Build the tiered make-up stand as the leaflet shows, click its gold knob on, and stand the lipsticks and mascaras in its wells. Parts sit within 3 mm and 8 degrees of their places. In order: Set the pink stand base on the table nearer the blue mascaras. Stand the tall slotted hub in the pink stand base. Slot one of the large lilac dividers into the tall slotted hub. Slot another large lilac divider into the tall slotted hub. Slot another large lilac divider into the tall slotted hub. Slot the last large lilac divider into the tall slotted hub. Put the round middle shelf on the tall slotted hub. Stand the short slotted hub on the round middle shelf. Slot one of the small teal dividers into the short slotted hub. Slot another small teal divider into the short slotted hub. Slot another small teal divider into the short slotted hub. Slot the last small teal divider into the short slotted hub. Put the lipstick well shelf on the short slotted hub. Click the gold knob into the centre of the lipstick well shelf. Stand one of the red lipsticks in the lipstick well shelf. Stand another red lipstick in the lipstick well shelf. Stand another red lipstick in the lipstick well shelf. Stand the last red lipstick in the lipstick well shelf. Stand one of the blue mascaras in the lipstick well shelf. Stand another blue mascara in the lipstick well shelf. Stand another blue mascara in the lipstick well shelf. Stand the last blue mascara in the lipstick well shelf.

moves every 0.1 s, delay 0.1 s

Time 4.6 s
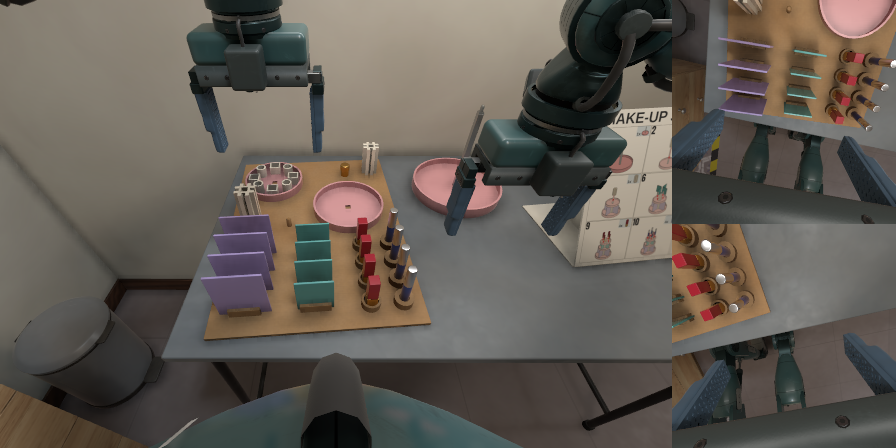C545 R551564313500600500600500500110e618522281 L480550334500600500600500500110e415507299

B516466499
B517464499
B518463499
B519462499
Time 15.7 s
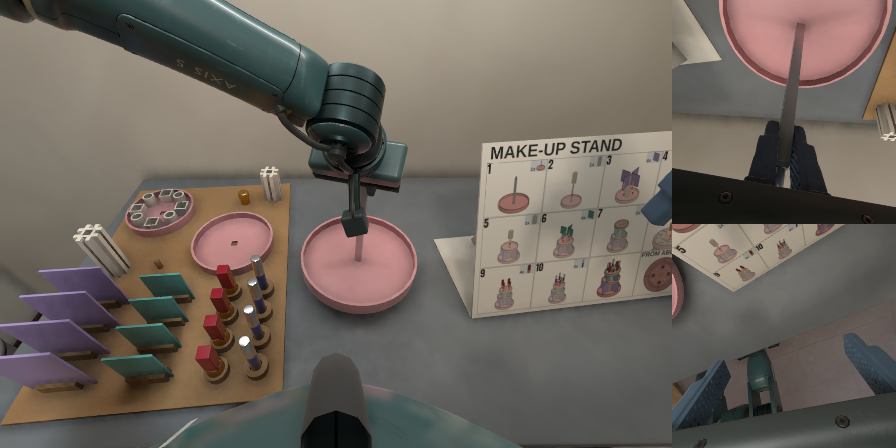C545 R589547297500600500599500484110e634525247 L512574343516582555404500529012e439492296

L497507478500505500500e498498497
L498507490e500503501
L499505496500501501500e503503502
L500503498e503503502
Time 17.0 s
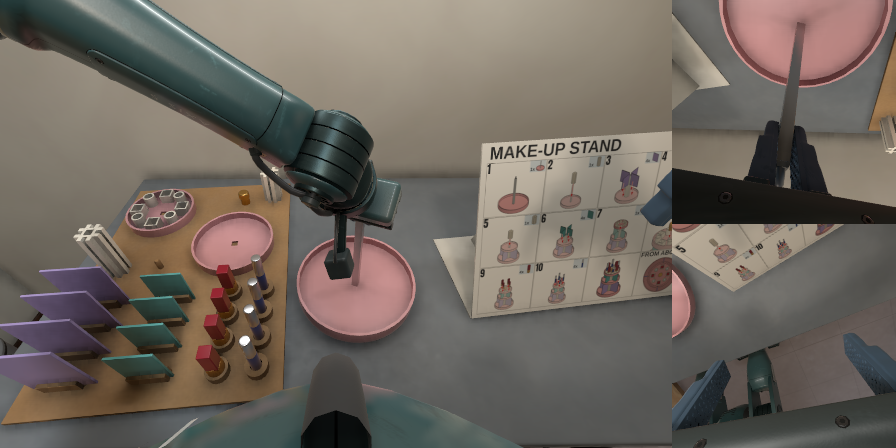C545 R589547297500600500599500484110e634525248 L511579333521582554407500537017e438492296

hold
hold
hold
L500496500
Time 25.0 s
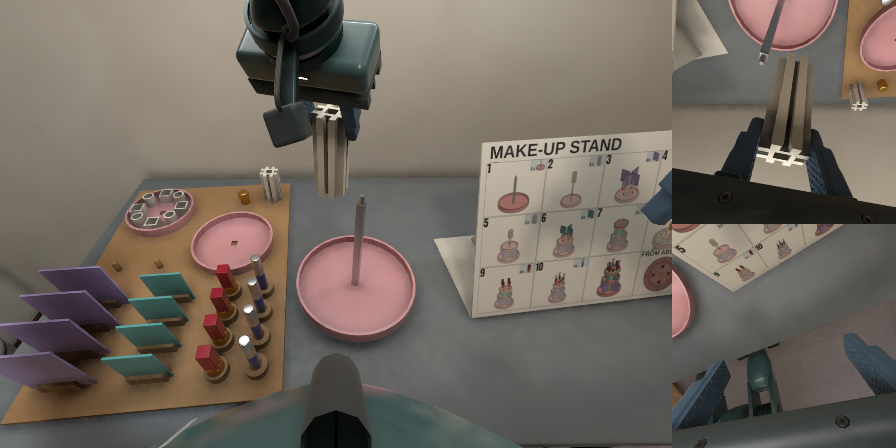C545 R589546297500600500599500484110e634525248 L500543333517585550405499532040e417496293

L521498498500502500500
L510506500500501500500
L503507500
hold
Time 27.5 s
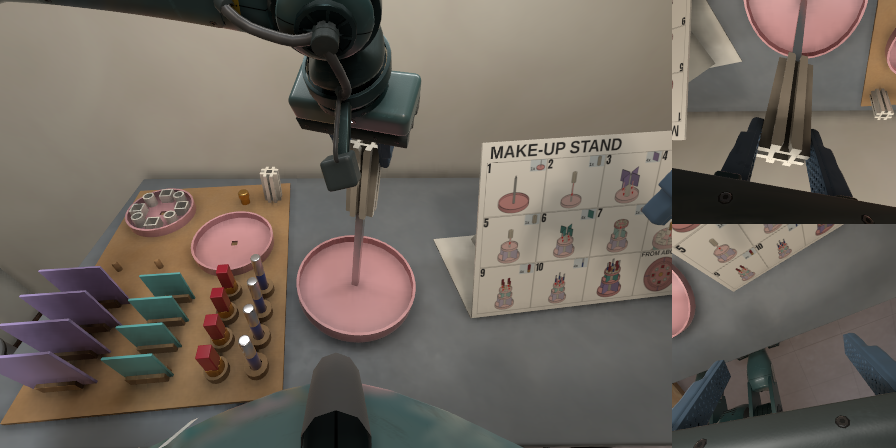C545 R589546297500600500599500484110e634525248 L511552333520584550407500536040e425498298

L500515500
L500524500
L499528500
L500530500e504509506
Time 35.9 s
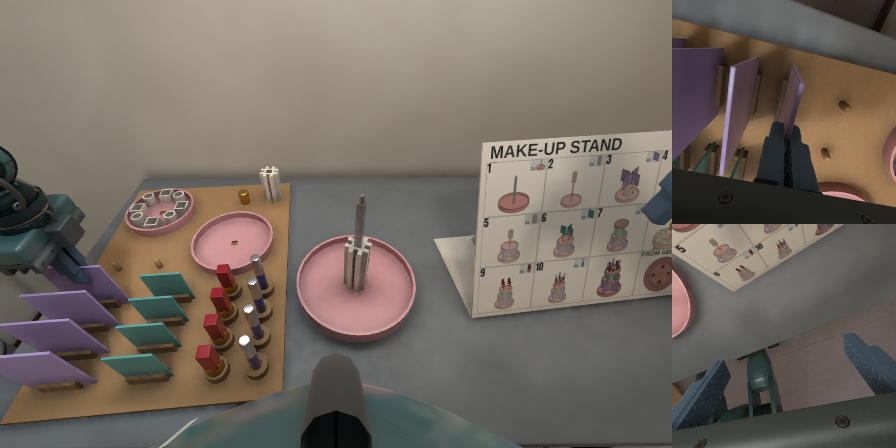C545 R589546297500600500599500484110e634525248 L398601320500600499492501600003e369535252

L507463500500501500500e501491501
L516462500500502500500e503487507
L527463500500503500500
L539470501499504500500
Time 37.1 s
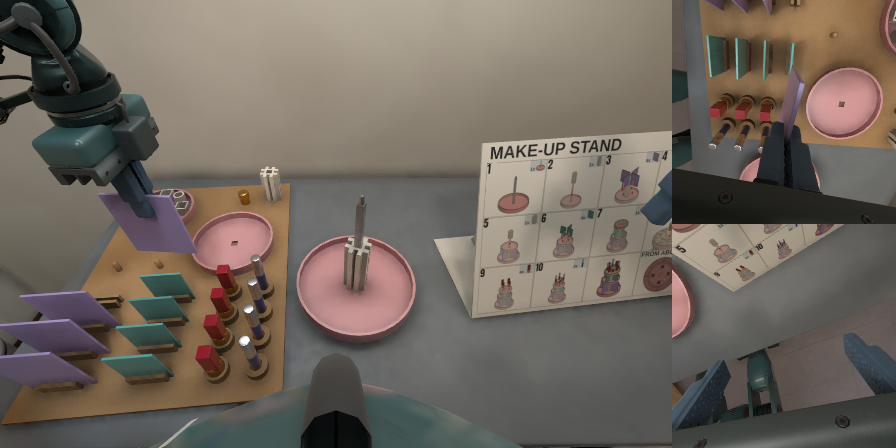C545 R589546297500600500599500484110e634525248 L442565322500600500507500600003e383517277

L552479502500505500500e536480528
L552479502500505499500e538481525
L551479502500505499500e540482522
L552479502500506500500e543483520
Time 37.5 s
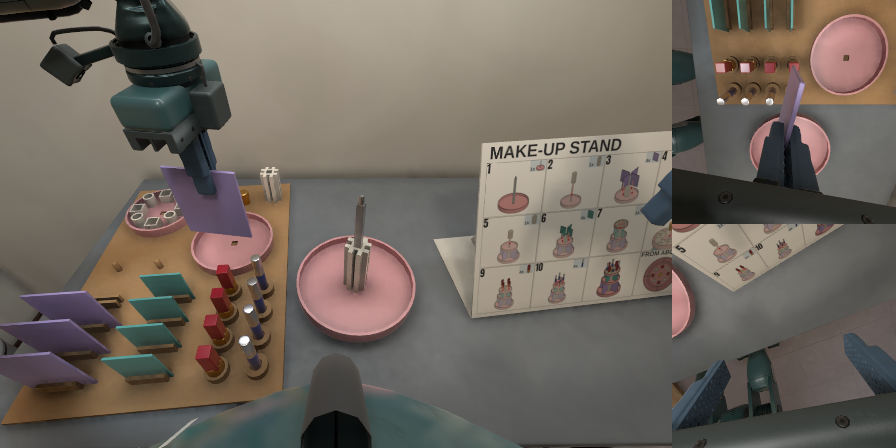C545 R589546297500600500599500484110e634525248 L465556323500600499515501599003e398508289

L551479502500506500500e545484517
L552479501500505499500
L551480501501505499500
L551480502501505500500
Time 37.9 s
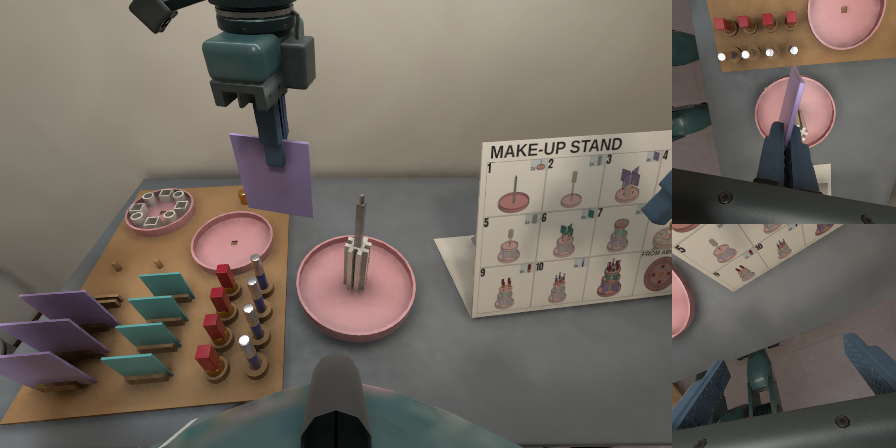C545 R589546297500600500599500484110e634525248 L487547323500600499523501597003e418501297

L552479502500506500500
L552482502500506500500
L549488502501505499500
L544501501501504499500
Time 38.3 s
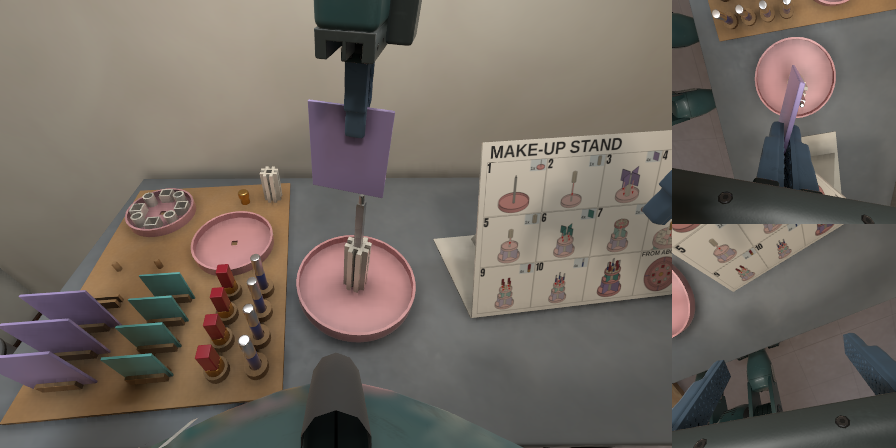C545 R589546297500600500599500484110e634525248 L506539324499600499530501595003e440497300

L536514501500504500500e534505501
L523525502e520508503
L513530501
L506531500500501499500
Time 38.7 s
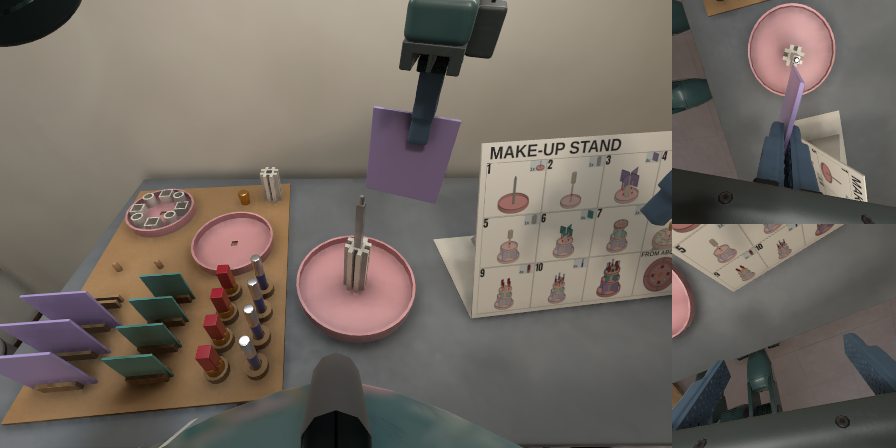C545 R589547297500600500599500484110e634525248 L524543325499600499536501593003e455499300

L502528500
L500527501
L500527501
L500527500
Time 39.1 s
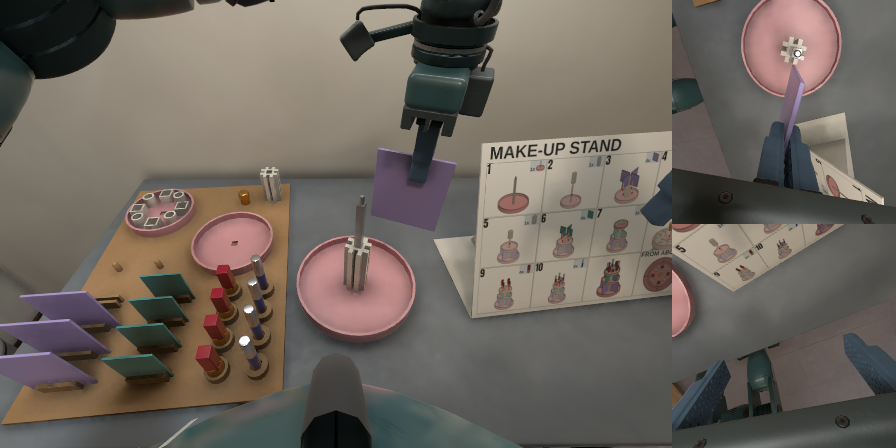C545 R589547297500600500599500484110e634525248 L526556325500600499537501593003e454504303

L500527500
L500523500
L500518500
L500510500
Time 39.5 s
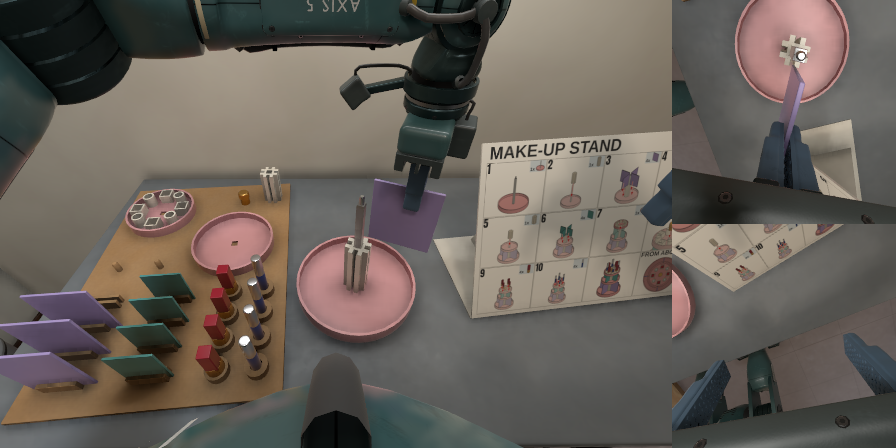C545 R589547297500600500599500484110e634525248 L526567325500600499537501593003e454509305

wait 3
L500500500
hold
hold
L500504499
L500509499501499500500
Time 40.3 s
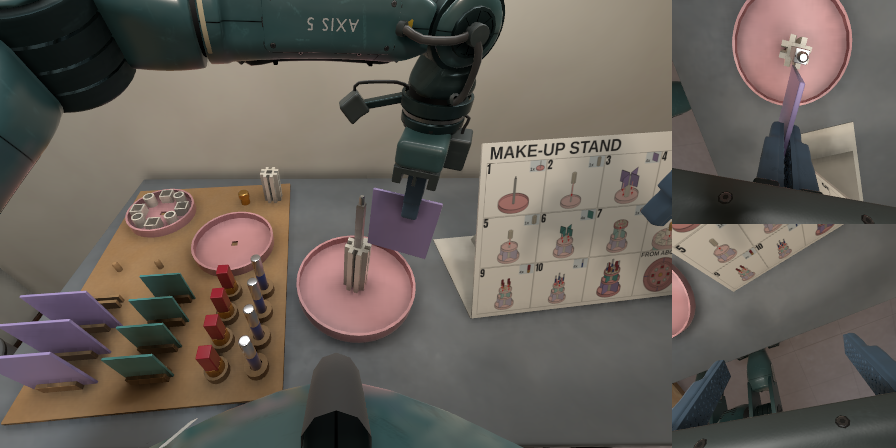C545 R589547297500600500599500484110e634525248 L526570325500600499537501593003e454511306

L500510500
L500509500
L500510500
L499514500
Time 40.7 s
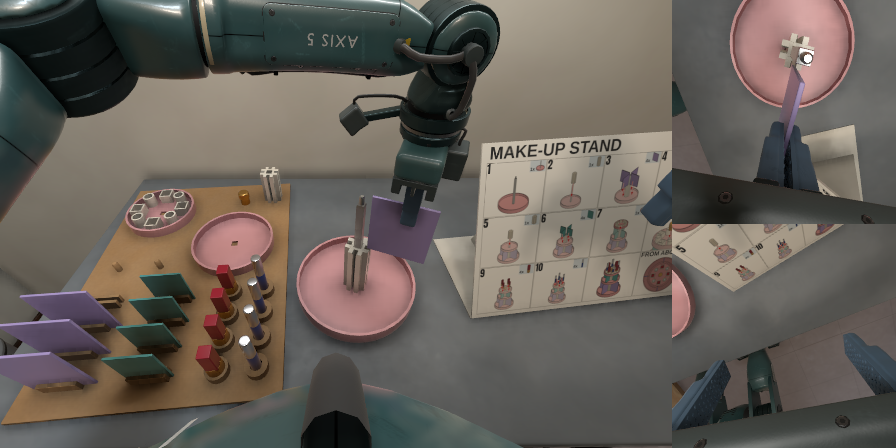C545 R589547297500600500599500484110e634525248 L526573325500600500536500593003e453512306

L499522500
L499530501
L499534501
L498533500e502512503
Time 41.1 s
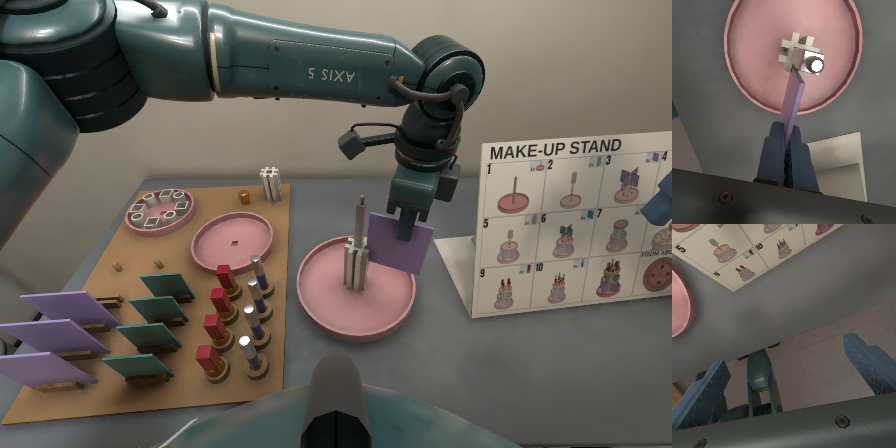C545 R589547297500600500599500484110e634525248 L526582325500600500536500593003e453516308

L498528500
L499522500
L500518500
L500516500
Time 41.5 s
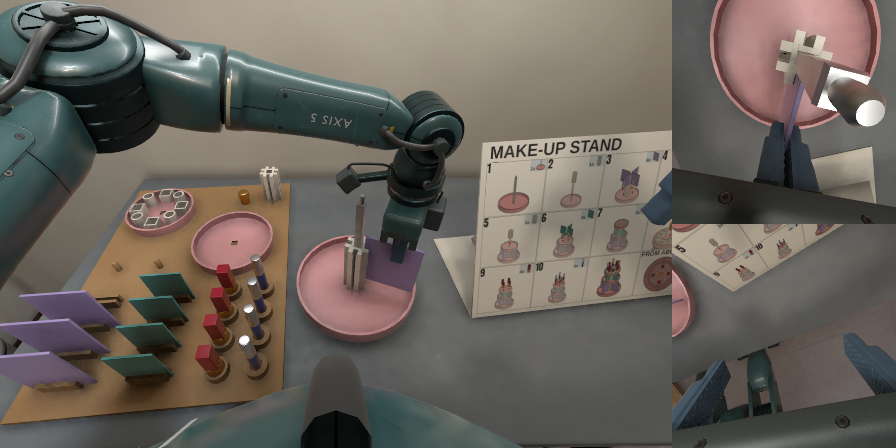C545 R589546297500600500599500484110e634525248 L525594325500600500536500593003e454521309

L500511500
L500508500
L500504500
hold
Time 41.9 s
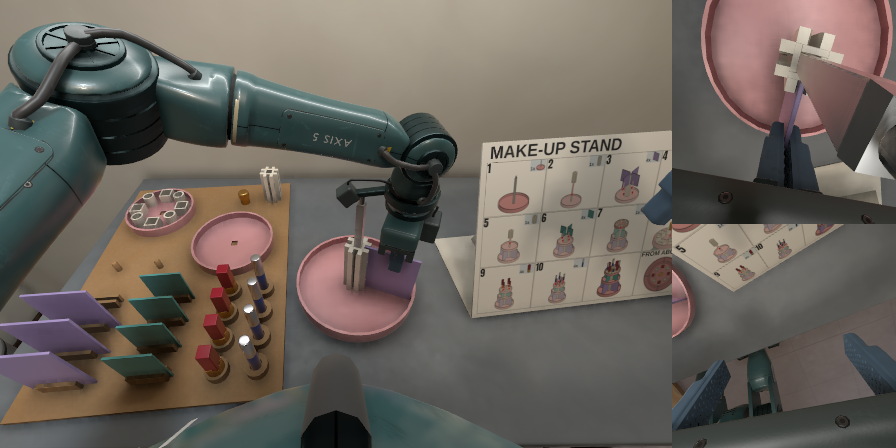C545 R589546297500600500599500484110e634525248 L525600325500600500536500593003e455524310

hold
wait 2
L500500500500500500518
hold
hold
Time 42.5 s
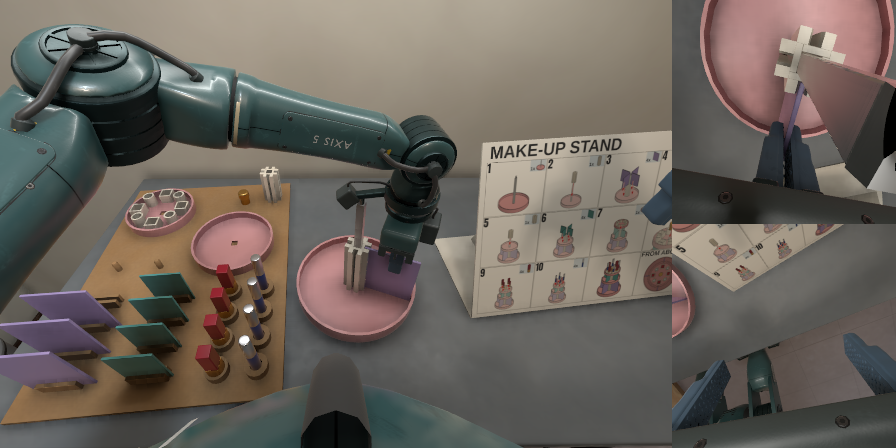C545 R589546297500600500599500484110e634525248 L525600325500600500536500593008e455524310

hold
L500494500
L500484500
L498471499
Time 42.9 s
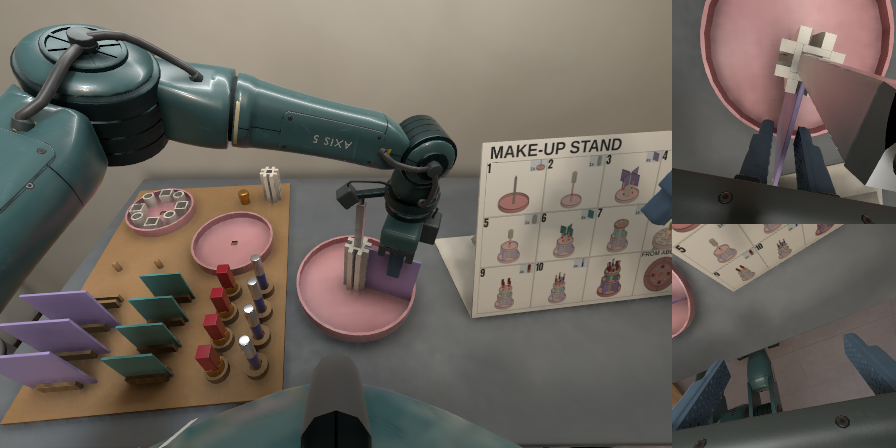C545 R589546297500600500599500484110e634525248 L525599325500600500536500593021e454524310

L495461496
L486462489500498500500
L473472480500497500500
L462484473499496500500
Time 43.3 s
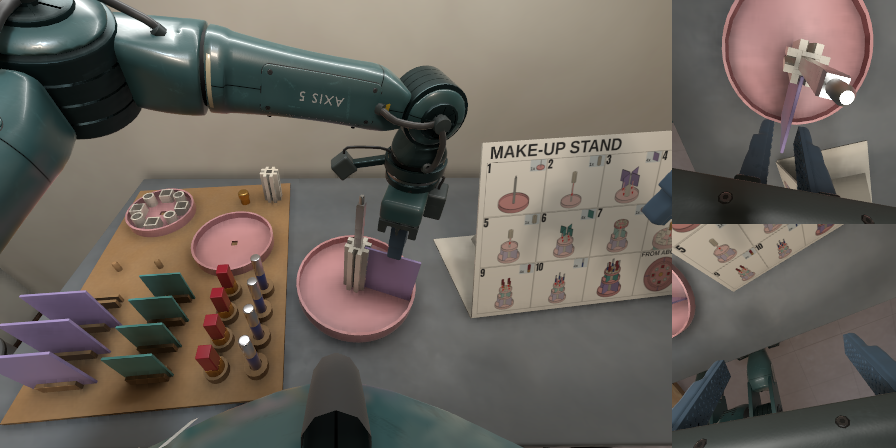C545 R589546297500600500599500484110e634525248 L522585323500600500535500594021e450516308

L456495469499495500500
L453502468499494501500e455489491
L450504470500494501500e454489487
L449504475500494500500
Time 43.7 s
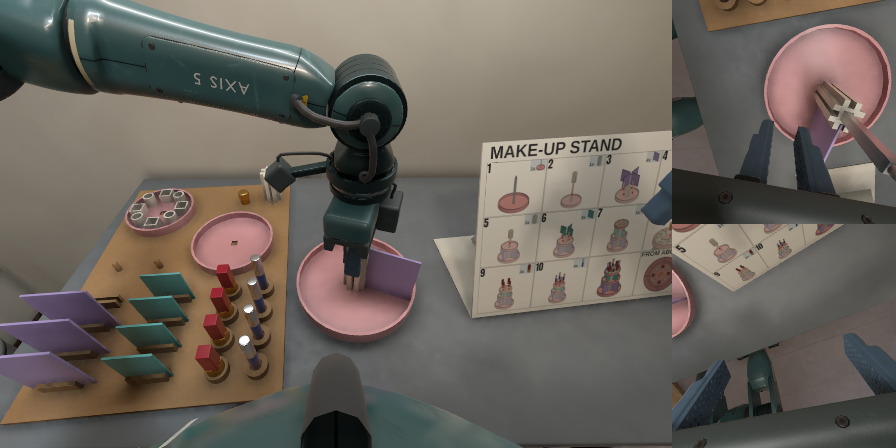C545 R589546297500600500599500484110e634525248 L505581310500600500528500596021e432510305

L446503481499494500500
L444503488499494501500
L443504494499494501500
L443504499499494501500e446510468
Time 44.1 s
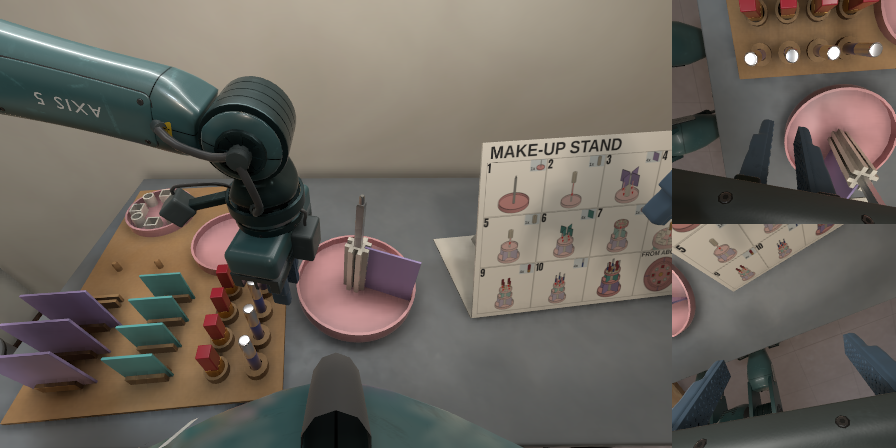C545 R589546297500600500599500484110e634525248 L485582302500600500521500598021e409509297

L442504503499494500500e448511462
L443503505500494501500
L442503506500494501500
L443503507500495501500
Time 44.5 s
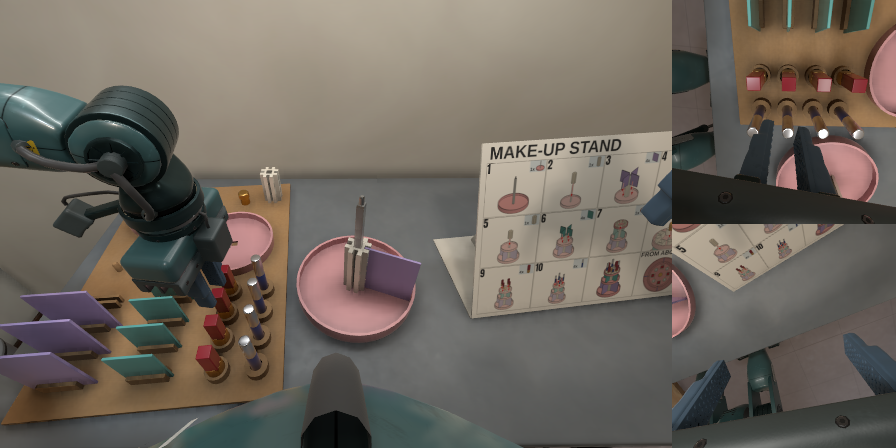C545 R589547297500600500599500484110e634525248 L458584302500600500511500599021e387514282

L443503507500495501500
L443503507500494501500
L442503507500494501500
L442504507500494501500
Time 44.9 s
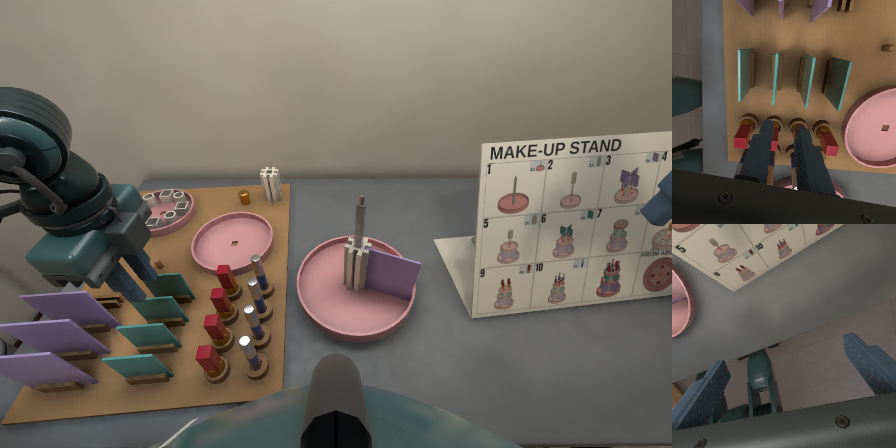C545 R589547297500600500599500484110e634525248 L434585305500600500503500600021e373525262

L442503507500495501500
L445503507499495501500
L449503506499495501500
L462506504500496501500
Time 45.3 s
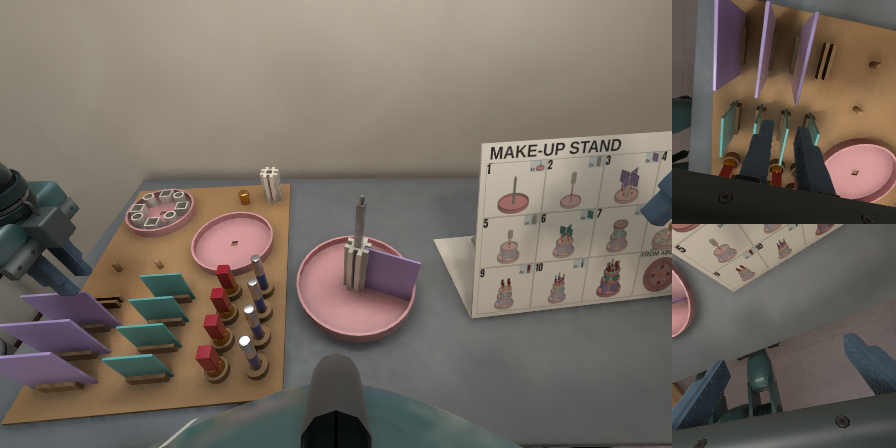C545 R589547297500600500599500484110e634525248 L413586307500600500496500600021e367534246

L478511503
L491512502
hold
hold
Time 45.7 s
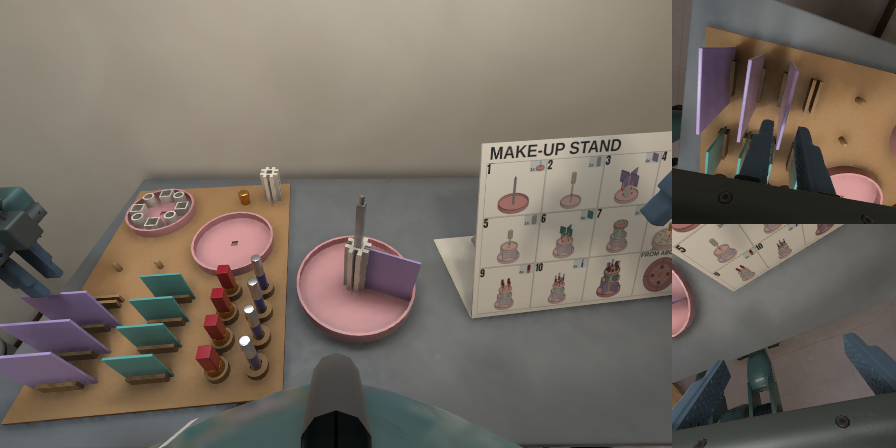C545 R589547297500600500599500484110e634525248 L399590309500600499492501600021e367537242

hold
hold
hold
L500508500
L501516500
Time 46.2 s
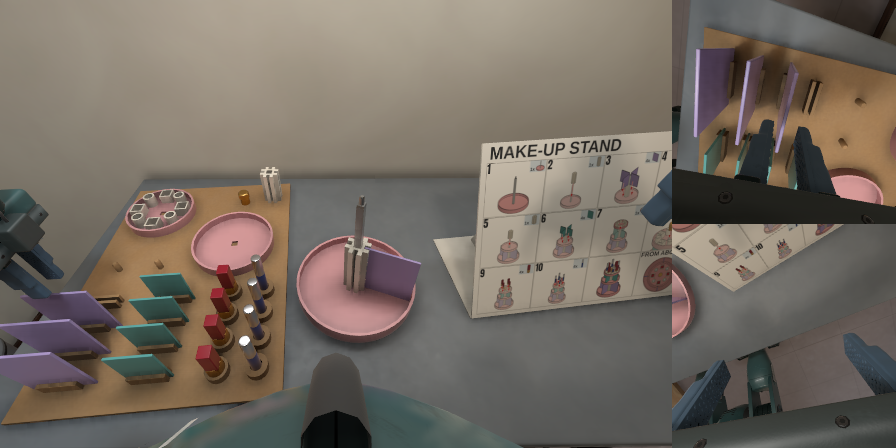C545 R589547297500600500599500484110e634525248 L399591309500600500492500600021e367537242

L500522500
L500523500
L500519500
L500513500
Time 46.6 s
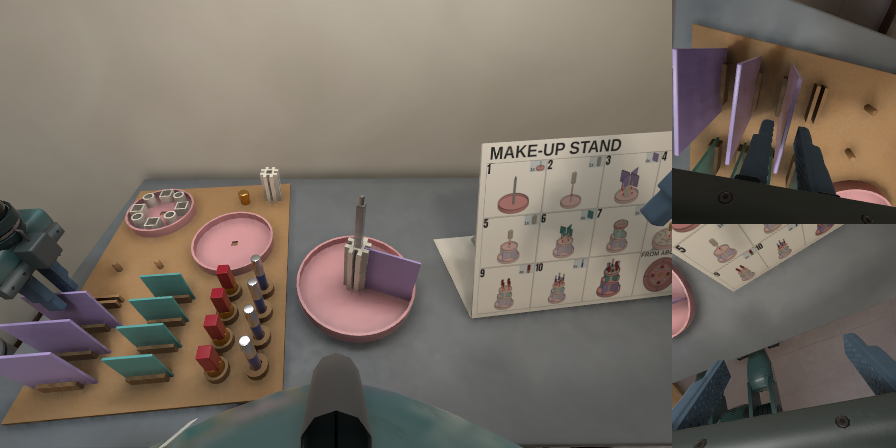C545 R589547297500600500599500484110e634525248 L399600309500600499492501600021e367537242

L500507500
hold
hold
L500500500500500500479
hold
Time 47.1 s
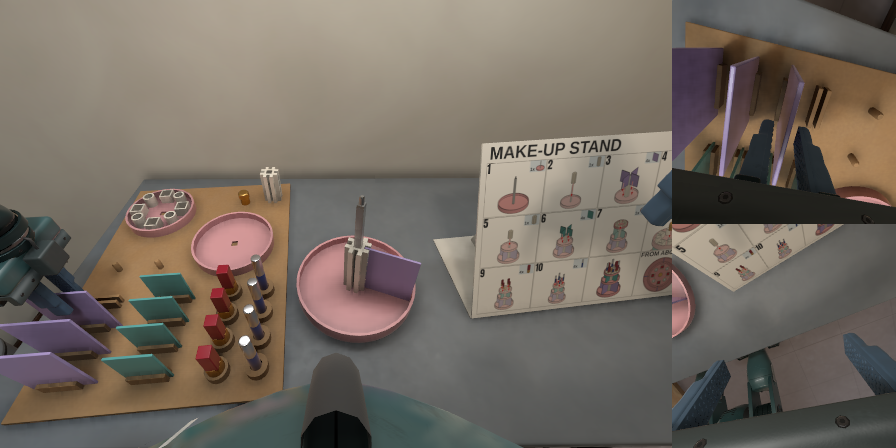C545 R589547297500600500599500484110e634525248 L400602309500600499492501600021e367538242

hold
hold
hold
hold
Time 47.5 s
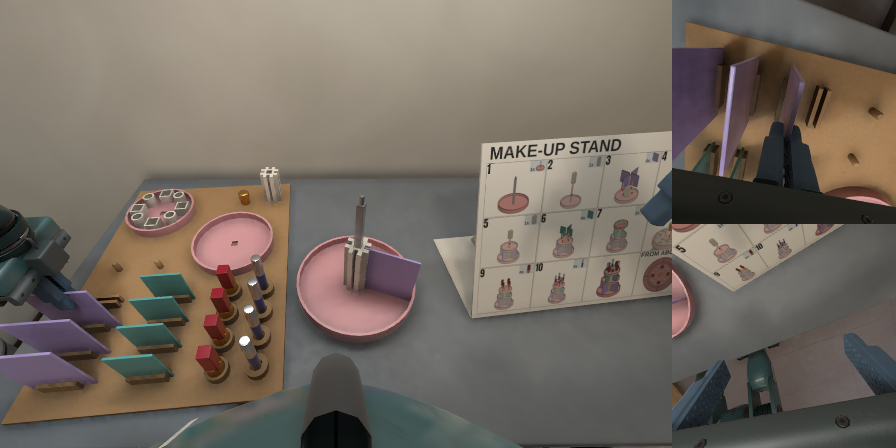C545 R589547297500600500599500484110e634525248 L400602309500600499492501600004e367538242

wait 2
L500490500
L500478500
L502468500500499500500
L506463501500498500500
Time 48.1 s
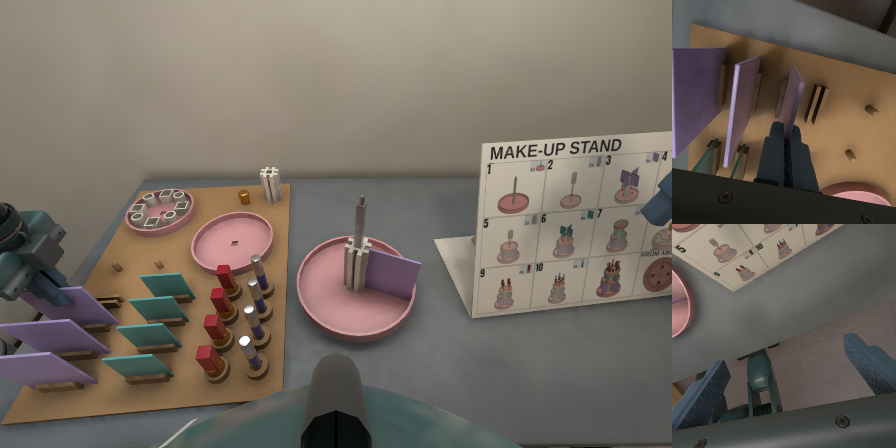C545 R589547297500600500599500484110e634525248 L400598309500600499492500600003e367537242

L514462505500496500500
L524464508500494500500e504483520
L535469512500491500500e507476529
L543474514500488499500
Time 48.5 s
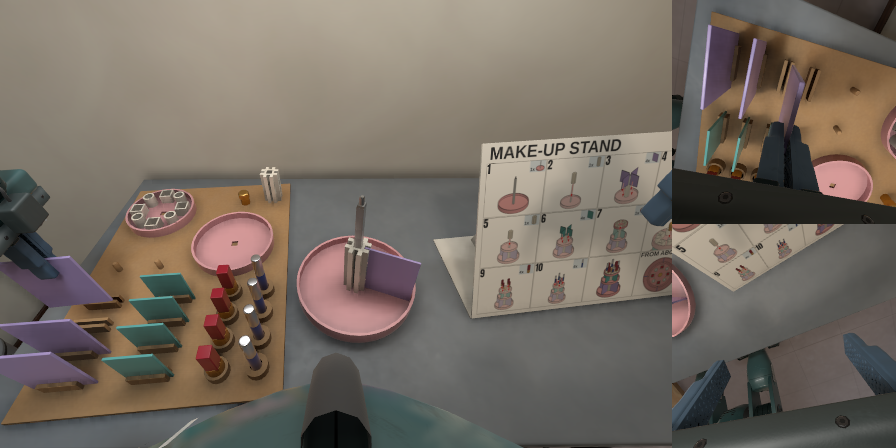C545 R589547297500600500599500484110e634525248 L404584310500600500487500599003e367533246

L548477515500487499500
L548479516500487500500
L548480516500487500500
L549479516500487499500e527471537
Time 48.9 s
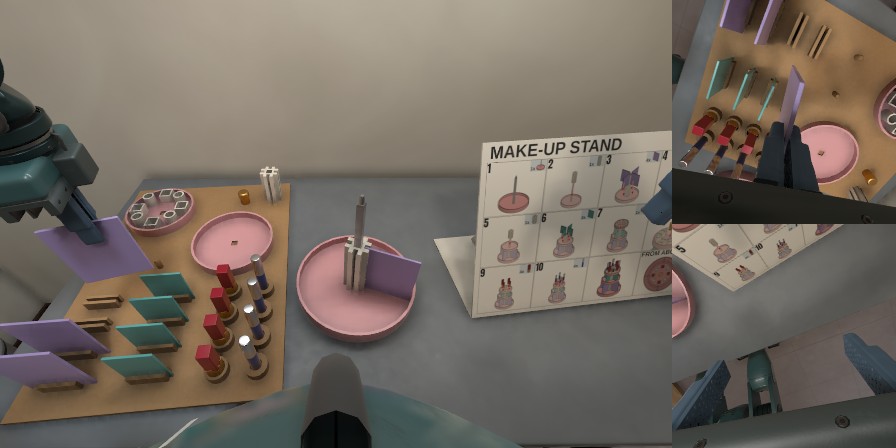C545 R589546297500600500599500484110e634525248 L424572317499600500468500595003e374522262

L548479515500487499500
L548478515500487500500
L549479516500487500500
L549479516500486499500
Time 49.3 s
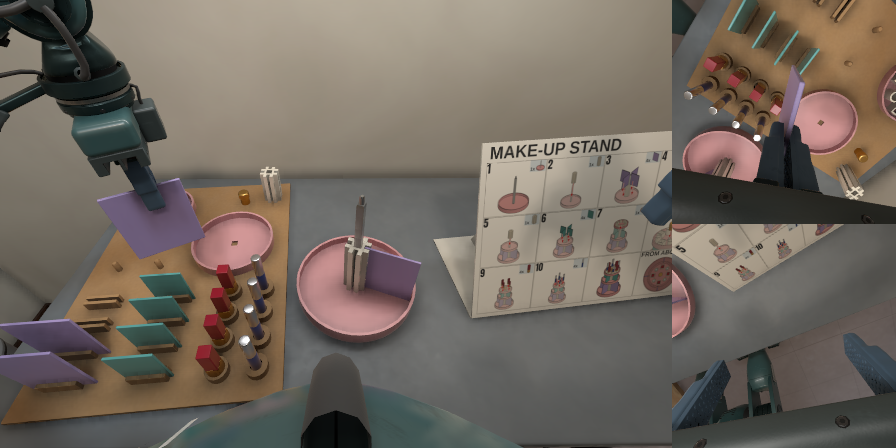C545 R589546297500600500599499484110e634525248 L445563324499600499450500587003e386510278

L548479515501487499500e540478524
L548478515501487500500e543478521
L548479515500487500500e545482520
L548479516500487500500e546485517
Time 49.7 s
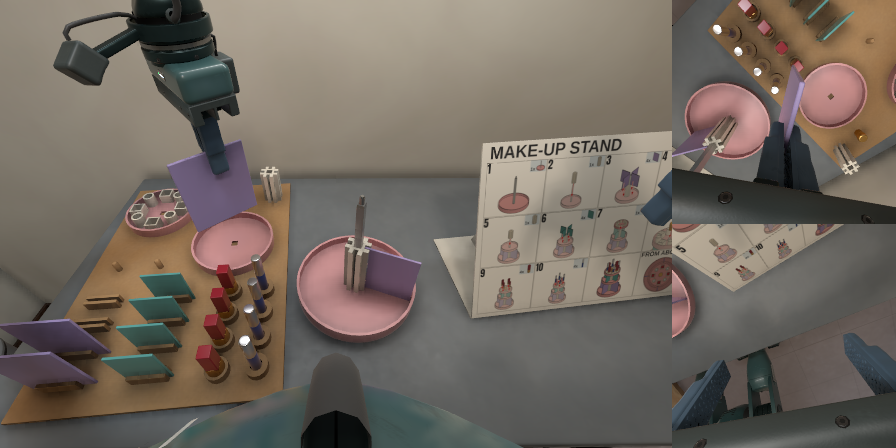C545 R589546297501600500599499484110e634525248 L466554331499600500434500575003e404501289

L548479516501487500500
L548479515501487500500
L548479515500487499500
L547480516500487499500
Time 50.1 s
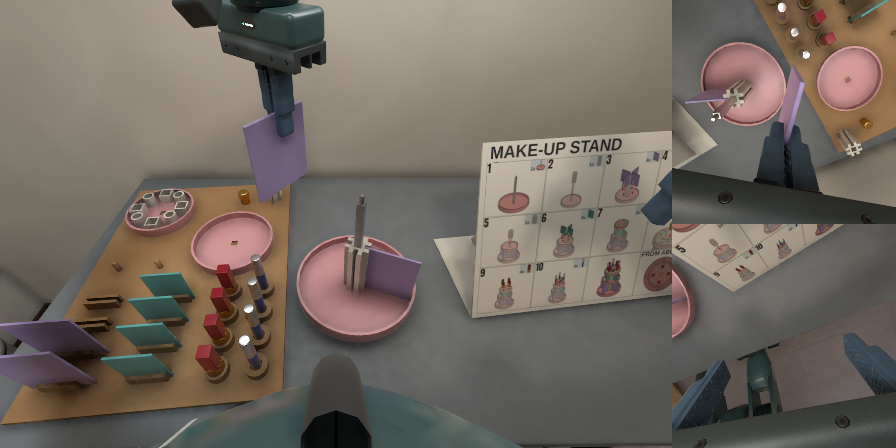C545 R589546297500600500599499484110e634525248 L486545337499600500421500561003e425495296

L547483516500487500500
L546489515501487500500
L540504513501489500500
L530518511501492500500
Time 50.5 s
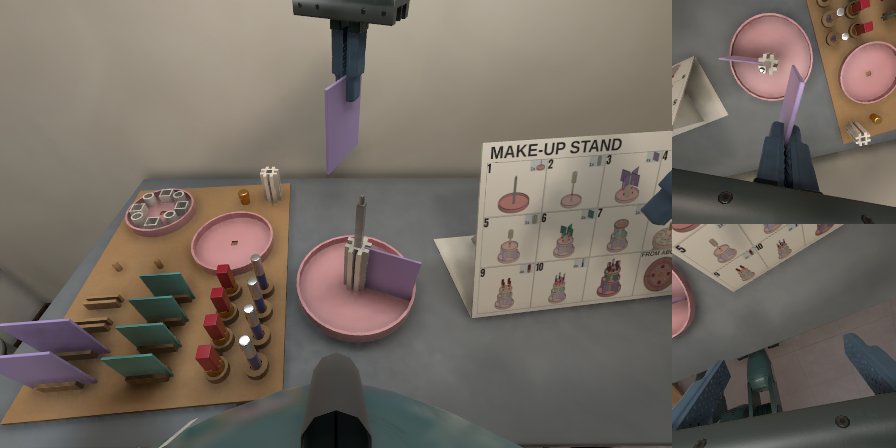C545 R589546297500600500599499484110e634525248 L507537344499600499410500545003e448495299

L519527508500495500500
L510529504500497500500
L504529501
L501527500
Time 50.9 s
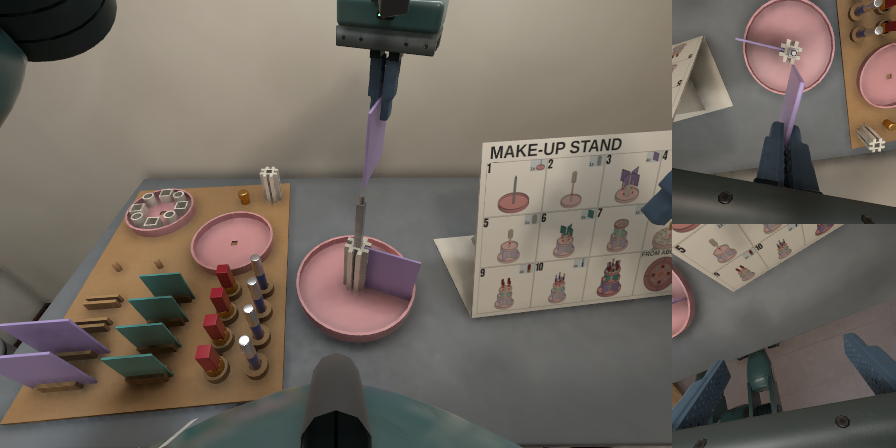C545 R589546297500600500599500484110e634525248 L515546347499600499407499537003e458501301

L500527500
L500526501e495506503
L500527501
L500526500
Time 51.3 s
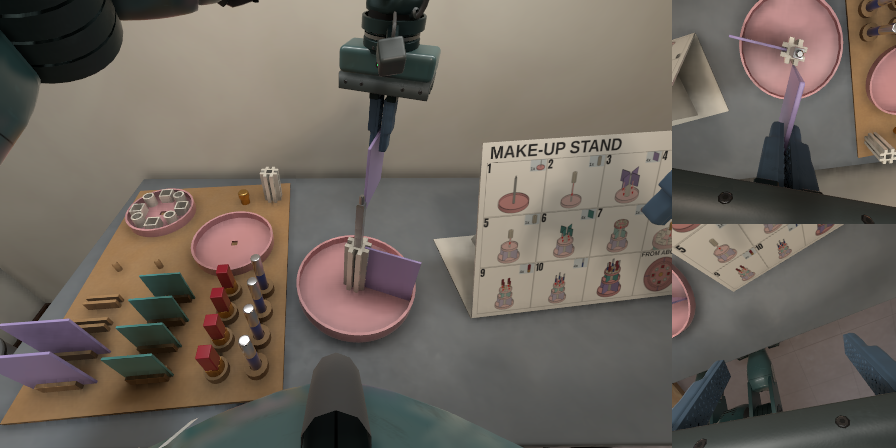C545 R589546297500600500599500484110e634525248 L516557347499600499407499536003e456505303

L500522500
L499518500
L500510500
hold
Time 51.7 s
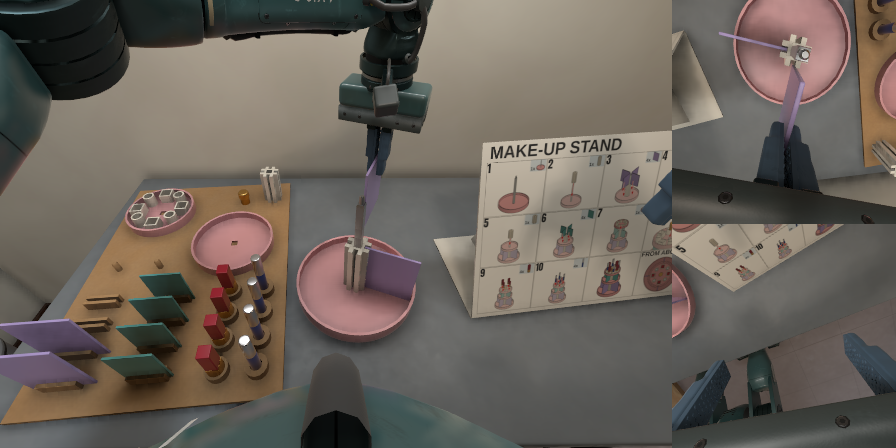C545 R589546297500600500599500484110e634525248 L516569347499600499407499536003e455508305

L500500500
hold
L500500500
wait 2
L500504500
L500509500
L500510500
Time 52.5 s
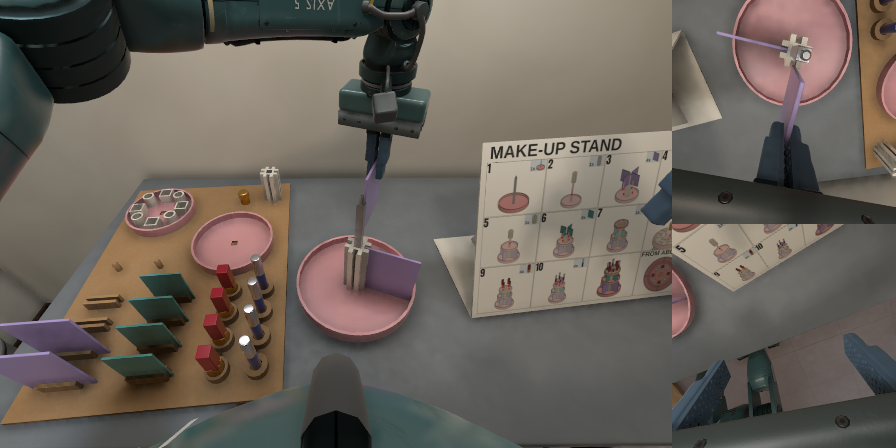C545 R589546297500600500599500484110e634525248 L516570347499600500407499536003e455509305

L500509500
L500510500
L499514500
L499522499
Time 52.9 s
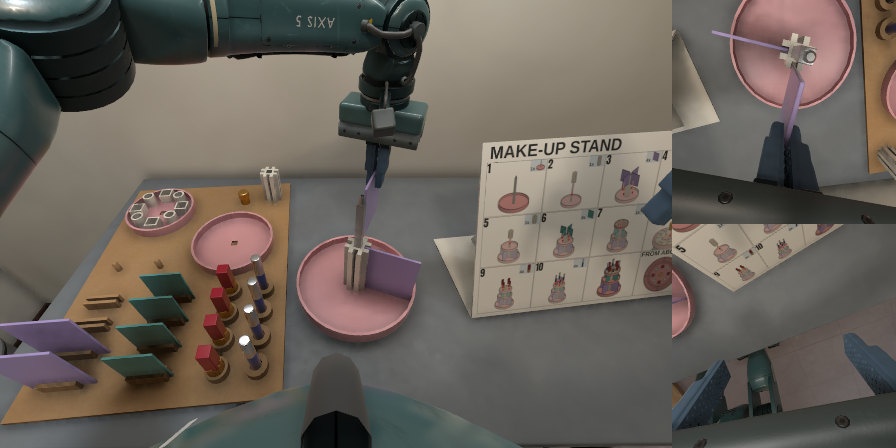C545 R589546297500600500599500484110e634525248 L516575347499600499407499536003e455511306

L500530498
L500534498
L500532498
L499527499
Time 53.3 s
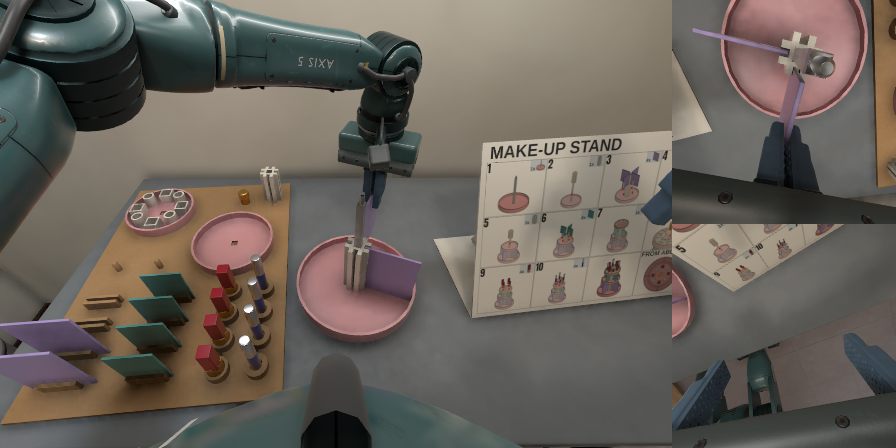C545 R589546297500600500599500484110e634525248 L516586346499600499407499536003e454516308

L500522500
L500518500
L500515500
L500512500
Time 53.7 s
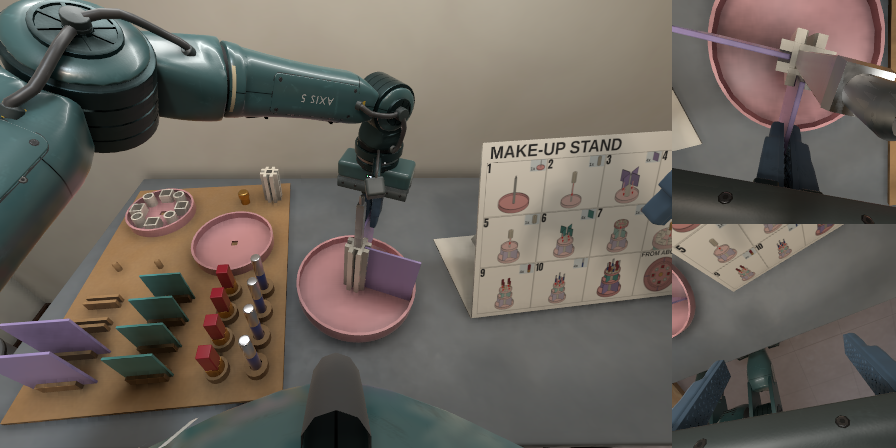C545 R589546297500600500599500484110e634525248 L516596346499600499407499536003e455521309

L500508500
L500504500
hold
hold
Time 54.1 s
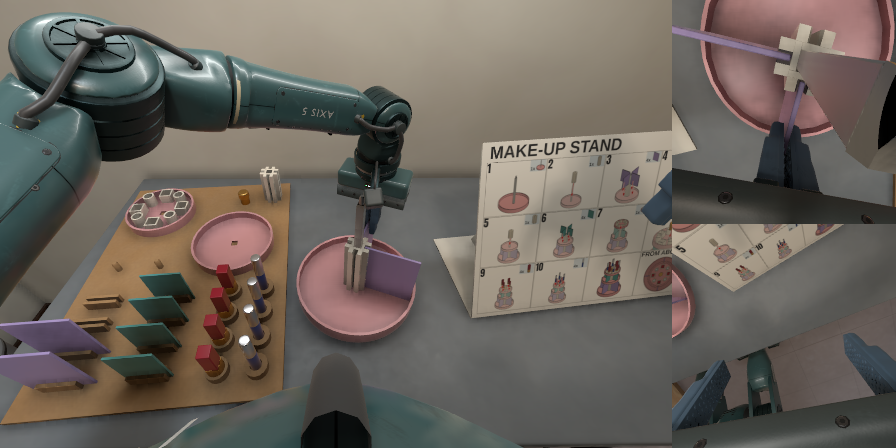C545 R589546297500600500599500484110e634525248 L516600346499600500407499536003e455523309

hold
hold
L500501500500500500518
hold
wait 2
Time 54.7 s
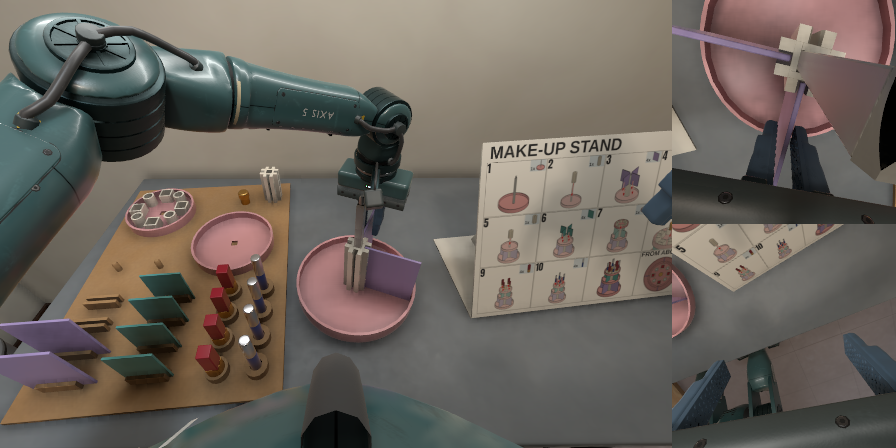C545 R589546297500600500599500484110e634525248 L516600346499600500407499536019e455523309

hold
hold
L500494500
L500483500
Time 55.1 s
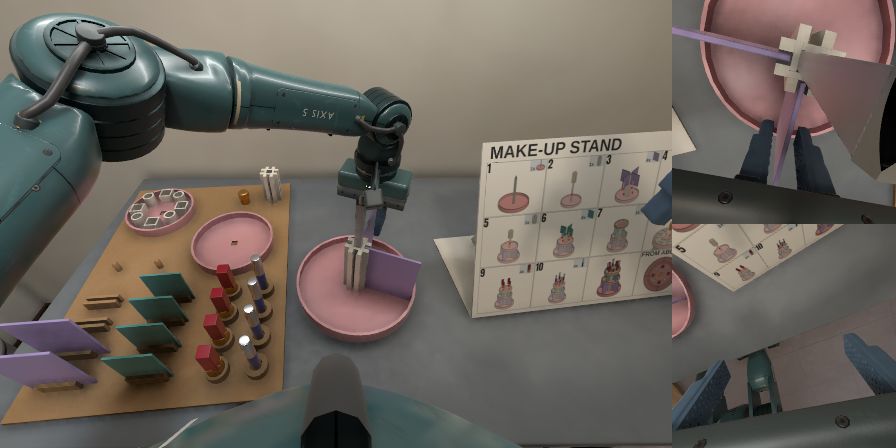C545 R589546297500600500599500484110e634525248 L516600346499600500407499536021e455523309

L498470499500499500500
L495460497500497500500
L486461494500493500500e484472493
L475472490500488500500e473472492
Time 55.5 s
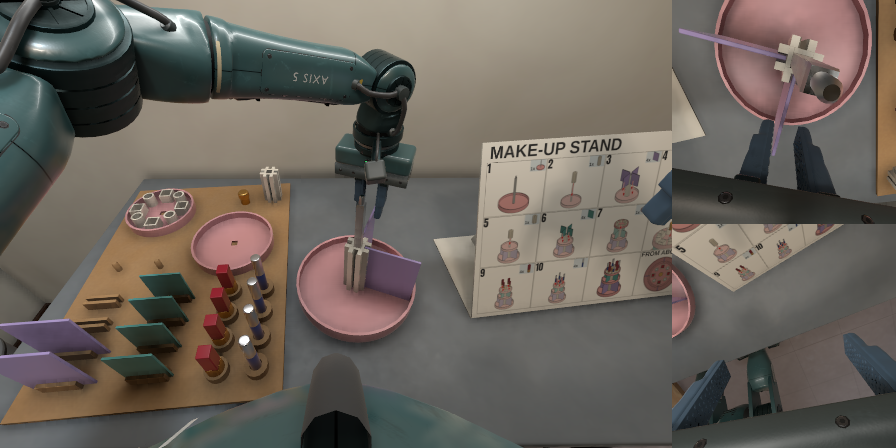C545 R589546297500600500599500484110e634525248 L514587346499600500406499533021e453516308

L465485486500483500500
L461496484499481500500
L460501484499481500500
L460502484500481500500
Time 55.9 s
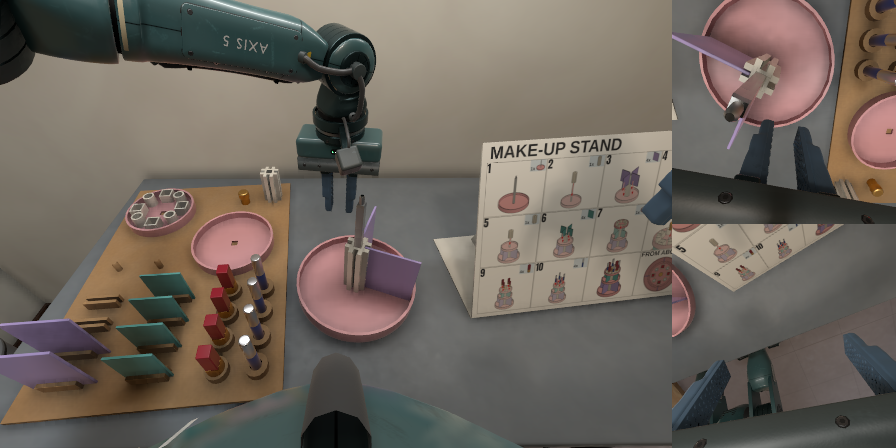C545 R589546297500600500599500484110e634525248 L502581340500600500401500513021e439506305

L460502484500480500500
L459502484499480500500
L459502484499481500500
L460502484500481501500e468490481
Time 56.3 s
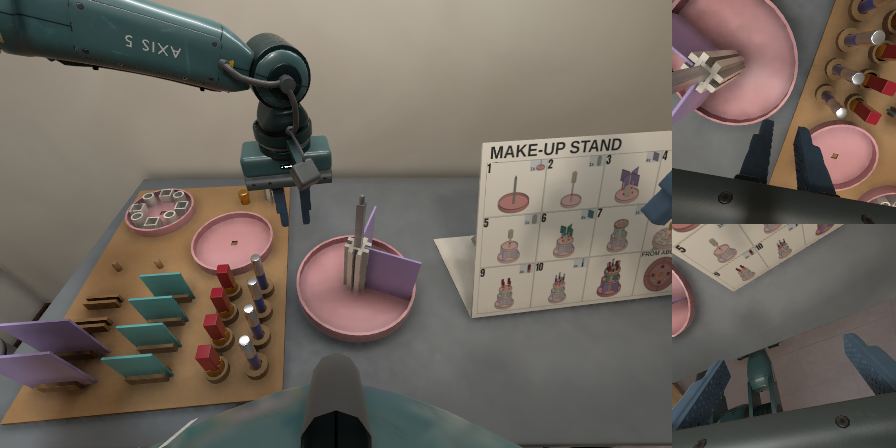C545 R589546297500600500599500484110e634525248 L483582333500600500402500481021e423502299

L460502484500480501500e469491480
L461502484499481500500e464500481
L461502484499481500500e459511481
L460502484500481500500e458517479
